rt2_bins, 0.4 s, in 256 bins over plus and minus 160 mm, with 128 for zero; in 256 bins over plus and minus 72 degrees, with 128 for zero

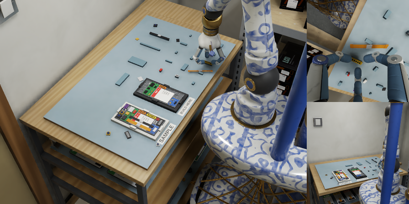R 299 -210 42, 1 1 -100, 99 -13 0, 32, tips 0 -25 133, 20 12 133, -21 12 133. Base. Camera -15 966 1120, 29 -61 -74, -91 -40 -3

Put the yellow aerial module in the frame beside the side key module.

0 123 119 122 128 128 128 197 128 128 128 128 128 128 128 128 128 128 128 128
